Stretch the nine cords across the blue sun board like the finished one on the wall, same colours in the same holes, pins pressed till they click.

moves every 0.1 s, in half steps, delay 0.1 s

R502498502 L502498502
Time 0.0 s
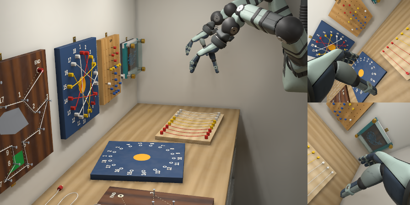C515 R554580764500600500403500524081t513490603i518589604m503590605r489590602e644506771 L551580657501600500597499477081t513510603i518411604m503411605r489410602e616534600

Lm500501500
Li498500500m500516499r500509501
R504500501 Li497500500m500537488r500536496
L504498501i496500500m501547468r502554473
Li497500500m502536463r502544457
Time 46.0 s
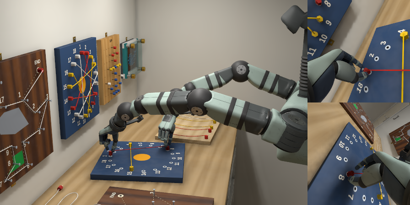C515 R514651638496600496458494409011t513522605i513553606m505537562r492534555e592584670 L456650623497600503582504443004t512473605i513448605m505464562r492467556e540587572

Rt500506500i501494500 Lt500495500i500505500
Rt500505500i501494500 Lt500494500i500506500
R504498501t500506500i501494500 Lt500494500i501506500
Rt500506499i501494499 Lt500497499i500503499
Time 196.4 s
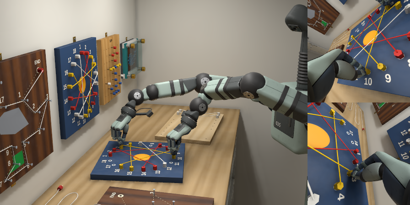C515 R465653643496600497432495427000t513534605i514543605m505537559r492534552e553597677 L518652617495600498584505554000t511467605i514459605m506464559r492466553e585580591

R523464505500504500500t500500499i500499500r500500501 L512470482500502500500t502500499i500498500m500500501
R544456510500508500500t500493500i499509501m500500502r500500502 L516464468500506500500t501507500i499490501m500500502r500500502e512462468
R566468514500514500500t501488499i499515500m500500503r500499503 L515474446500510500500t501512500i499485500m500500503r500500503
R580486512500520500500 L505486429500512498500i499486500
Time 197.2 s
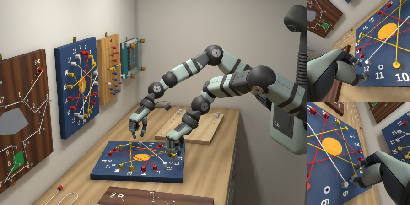C515 R488646646497600498418496442014t513520605i513558606m505537562r492533555e569565688 L516646595498600498591503542013t513479605i513442605m506464562r492466555e588571568

R587502469502524498500 L449498436502516500500
R586500461502524498500 L448498444502516498500
R583500453502524498500 L450500454500516498500
R580502445502526498500 L451500462500516500500
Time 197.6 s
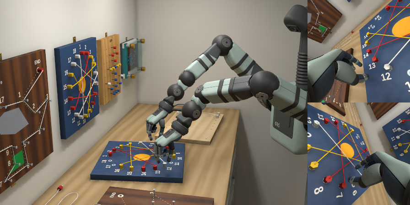C515 R505646639498600499409498458015t513520605i513558606m505537562r492533555e577556683 L505646582499600499595501531014t513479605i513442605m506464562r492466555e587575562

R576502436500526498500 L454498472500516500500
R573500428500524498500 L457498477502514500500
R567500425502524500500 L464500487502514500500
R561500425502524498500 L471500492500514500500
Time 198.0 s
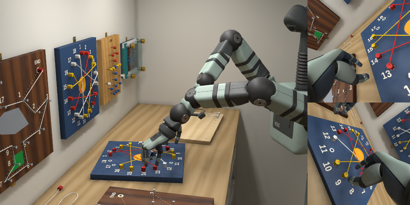C515 R519646627499600499404498473015t513520605i513558606m505537562r492533555e582552672 L496646577500600499598501522014t513479605i513442605m506464562r492466555e585579562

R548500435500520498500 L479498497500512500500
R534500449500514500500 L486498502500508500500
R518500471500508500500 L494500503500504500500
R508500487
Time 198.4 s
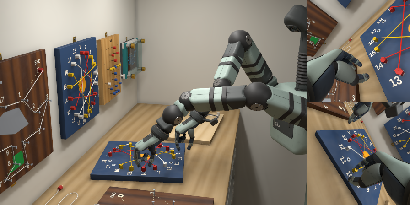C515 R529647612499600501401499487015t513520605i513558606m505537562r492533555e588551656 L491646576500600500599500513014t513479605i513442605m506464562r492466555e583583565

hold
L502498502
L502498500
hold
hold
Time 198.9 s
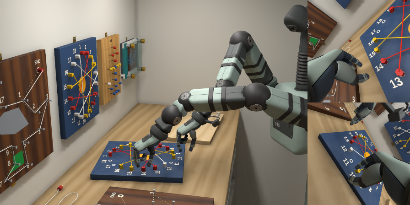C515 R530647612500600500401500488015t513520605i513558606m505537562r492533555e588551656 L491646576500600500599500513014t513479605i513442605m506464562r492466555e583583565

hold
L502498502
R500500502
L503500504
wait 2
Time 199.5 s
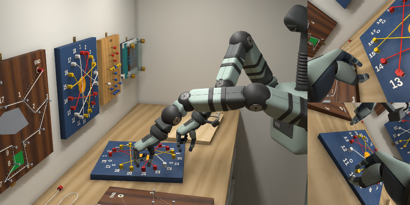C515 R529647612500600500401500488015t513520605i513558606m505537562r492533555e587552656 L491646576500600500599500513014t513479605i513442605m506464562r492466555e583583565

R502498502 L504498499
B500499497
B499498486
B497495471
B496493455
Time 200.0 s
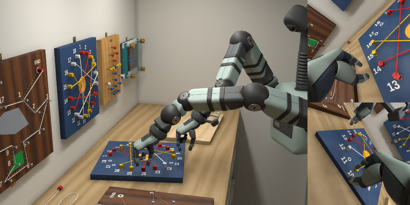C515 R529647617500600501400500492015t513520605i513558606m505537562r492533555e589551659 L489647583500600500600500509014t513479605i513442605m506464562r492466555e580583569

B495490443
B494489434
B493488429
B493488426
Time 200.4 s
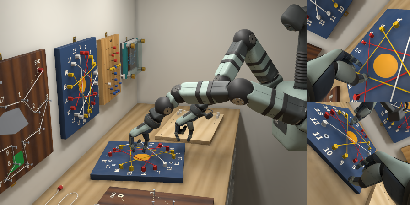C515 R530647646500600500401500510015t513520605i513558606m505537562r492533555e597551676 L485646620500600500600500490014t513479605i513442605m506464562r492466555e572583588

B493488427
B494489432
B495490441
B496492452
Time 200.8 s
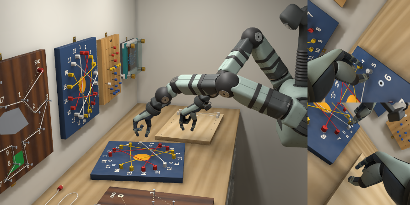C515 R538647676500600500405500530015t513520605i513558606m505537562r492533555e609551692 L488646660500600499596500471014t513479605i513442605m506464562r492466555e567583611

B497494466
B498497481
B499499491
B500498486
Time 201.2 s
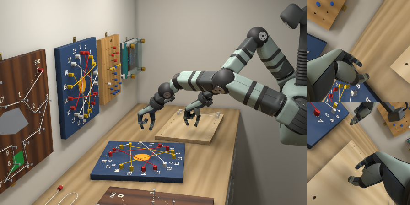C515 R542647686500600500407500536015t513520605i512558606m505537562r492533555e614551697 L491646673500600499593500464014t513479605i513442605m506464562r492466555e566583619

B501495472
B500491456
B500489443
B500487434
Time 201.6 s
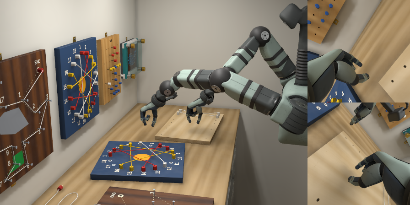C515 R548647702500600501412500547015t513520605i512558606m505537562r492533555e621551705 L496647695500600500589500454014t513479605i513442605m506464562r492466555e565583633

B500486428
B499485426
B499486427
B500487432
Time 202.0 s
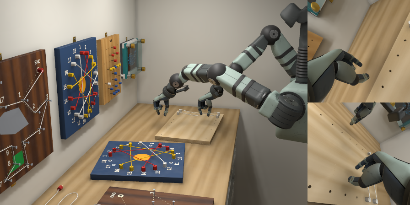C515 R566647730500600500424500565015t513520605i513558606m505537562r492533555e637551718 L513646735500600500577500436014t513479605i513442605m506464562r492466555e567583659

B500489441
B500491452
B500494466
B500497481
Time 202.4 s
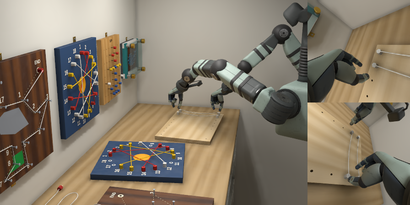C515 R581647748500600500434500575015t513520605i513558606m505537562r492533555e650551724 L530646760500600499567500425014t513479605i513442605m506464562r492466555e572583677

hold
hold
hold
hold
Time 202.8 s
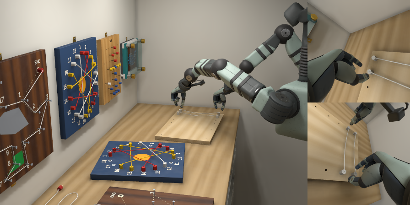C515 R582647748500600501435500576015t513520605i512558606m505537562r492533555e651551724 L531646761500600500566500425014t513479605i513442605m506464562r492466555e572583678

hold
R499502496 L502502500
R493508493500498500500 L500508500
R489518491 L498518500
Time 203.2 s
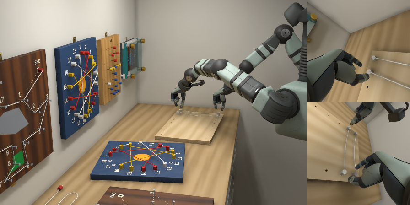C515 R581648748500600500434500576015t513520605i513558606m505537562r492533555e650552724 L531647761500600500566500425014t513479605i513442605m506464562r492466555e572584678

R491526493500498500500t500504500i500497500 L496526501500498500500t500497500i500501500
R495532495t500507500i500493500 L498532500t500494500i500505500
R500532498 L502530500t500494500
R502526498t500506500i501493500 L504524497t500495500i500505500
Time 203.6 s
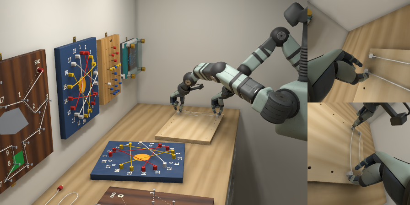C515 R580654747500600500434500575007t513525605i513553606m505537562r492533555e645555725 L530654761500600500566500425008t513475605i513445605m506464562r492466555e572587679

R502516498t500506500i501493500 L504514497t500495500i500505500
R502508500t500500499i501493500 L502506498t500495500i500505500
Rt500504499i500495499 L502502498t500499500i500505500
R502500500t501511497i502490496m500500499r500501499 Lt501495499i501505499
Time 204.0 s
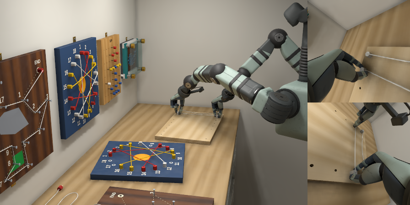C515 R580656747500600500434500575004t512526605i513548607m505537562r492533555e644557725 L530655761500600500566500425003t513472605i513449606m506464562r492466555e571588680

Rt501517496i502485494m500500497r500500497 Lt501489497i502510497m500500498r500500498
Rt502519495i503484494 Lt501484495i502515495m500500497
Rt502520494i503485494m500500497r500500498 Li502514495r500500497
Ri503485494m500500497r500500498 Lt501484495m500500497
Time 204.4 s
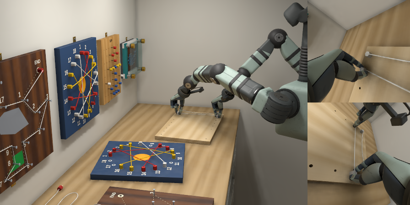C515 R580656747500600500434500575003t512526606i516546606m505537559r492534553e644557725 L530656761500600500566500425001t512471605i513451606m506464560r492466553e571588679

Rt502520494i501484494r500500498 Li503514495m500500497r500500498
Lr500500498
Rm500500497r500500498 Lm500500497r500500498
hold
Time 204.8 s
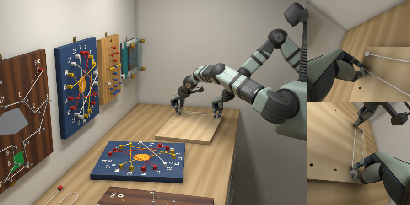C515 R580656747500600500434500575000t505534603i523542605m506537556r492534550e644557725 L530656761500600500566500425001t511470605i515451606m506463557r492466551e571588679

Li501515494m500500497r500500498
Rt509512496i493489495m500500498r500501498
hold
Lm500499499r500499498
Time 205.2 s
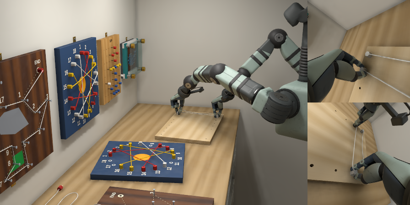C515 R580656746500600500434500575000t503534603i519545606m506537553r492534548e644557725 L530656761500600500566500425001t510470605i515451606m506463554r492466549e571588679

Ri498484493m500501499r500501499
Lm500499499
Rt510511497i500486494m500500501r500501500 Lt504488496i501511496m500500501r500500501
Rt510503499i501498498m500499505r500499504 Lt503498498i499502498m500501505r500501504
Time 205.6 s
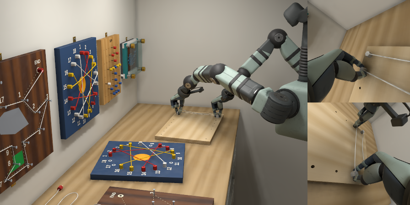C515 R579656746500600500434500575000t504529604i513546606m506538553r492535547e644557725 L530656761500600500566500425001t510470605i515451606m506462553r492465548e571588679

Rt509494500i500509499m500499507r500500506 Lt503507499i499493499m500500505r500501507
Rt507493500i499512499r500500506 Lt502509500i498491500m500501507r500501507
Rt504492500i499511499m500500502r500499505 Lt502509500i498491500m500500505
Rt501495500i499506500m500500502 Lt500505500i498496500
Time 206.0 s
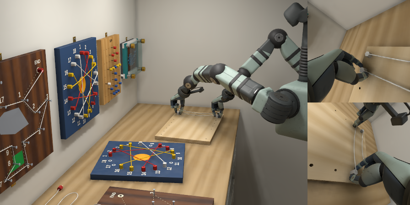C515 R580657747500600500434500575010t512523605i513555605m506537559r492535553e644557725 L530656761500600500566500425011t512477604i514444605m506463560r492466555e571588679

Rt500498500 Li499499500
Lt500499500
R502496500t500501500i500499500m500500502 L502496498t500499500
R502492500t500501500 L502492498
R502484498 L502484498
